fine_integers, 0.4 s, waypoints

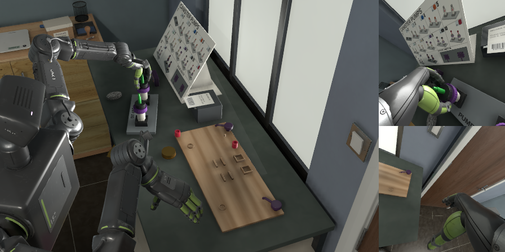R 426 -2 281, 0 0 -100, 100 0 0, 96, tips 15 -12 123, 21 106 124, 4 106 125, -13 107 122, -28 104 102. L 148 764 123, -2 0 -100, -36 -93 0, 49, tips 15 -15 124, 21 -79 125, 4 -79 125, -13 -80 122, -28 -81 109. Base. Camera 565 -705 1183, -11 75 -65, 99 15 0
42593,-183,28077,22211,22206,-34,9600,1493,-1202,12307,2112,10564,12425,394,10632,12533,-1255,10667,12163,-2816,10435,10223,14772,76386,12267,30873,-5804,-256,4911,1503,-1470,12446,2061,-7884,12501,365,-7877,12502,-1286,-7954,12152,-2760,-8118,10933,0,0,0

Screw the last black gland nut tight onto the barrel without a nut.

42621,-165,28073,22209,22217,-45,9600,1492,-1201,12307,2112,10562,12425,393,10631,12533,-1256,10666,12164,-2816,10434,10224,14743,76584,12267,31007,5467,-113,4940,1474,-1382,12446,2059,-7889,12498,368,-7882,12498,-1283,-8009,12150,-2755,-8136,10930,23,-1,-4
